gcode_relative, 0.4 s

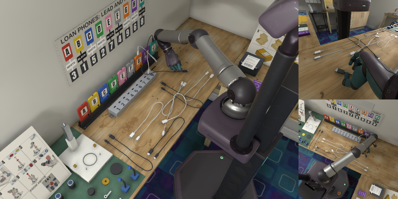R 522 -210 35, -35 -40 -85, -75 67 0, 15, tips 17 26 106, 17 68 108, 6 43 74, -10 40 66, -21 40 59. Base. Camera -175 811 1168, 45 -47 -76, -72 -69 0

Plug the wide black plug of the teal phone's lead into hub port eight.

G91 G1 X-8.1 Y-9.9 Z-23.5
